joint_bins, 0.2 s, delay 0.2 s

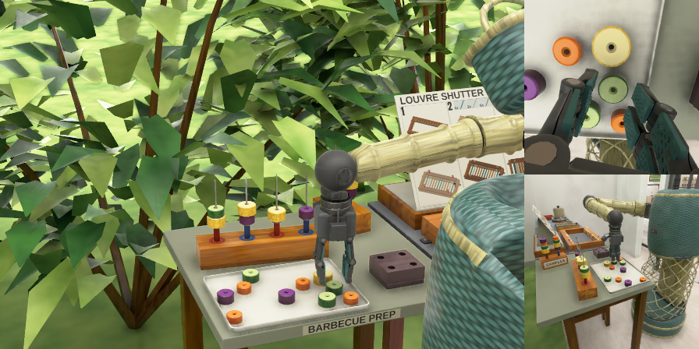R joints 99 21 84 114 96 85 -75, 583 101 56, 0 0 -100, -23 -97 0, 43. Torso joints 568. Camera -918 760 891, 89 -30 -35, -32 -95 -1

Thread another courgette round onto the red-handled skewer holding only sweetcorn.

126 128 128 128 125 128 129 98 127
